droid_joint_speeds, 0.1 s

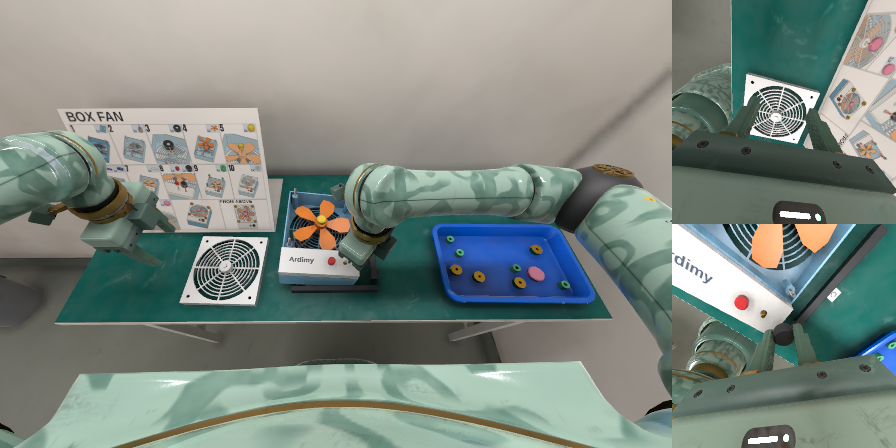R joints 75 26 -87 121 105 -115 82, 355 -62 105, 1 1 -100, 76 -65 0, 27. L joints 50 74 -50 126 112 -111 -7, 377 341 141, -1 -1 -100, 100 -2 -1, 65. Torso joints 293. Base. Camera 153 -1 564, 53 -1 -85, -2 -100 0

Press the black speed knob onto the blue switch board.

[-0.08, 0.03, 0.02, 0.00, -0.10, 0.05, -0.06, 0.85, 0.00, 0.00, 0.00, 0.00, 0.00, 0.00, 0.00, 0.41, 0.000, 0.000, 0.000, 0.00]
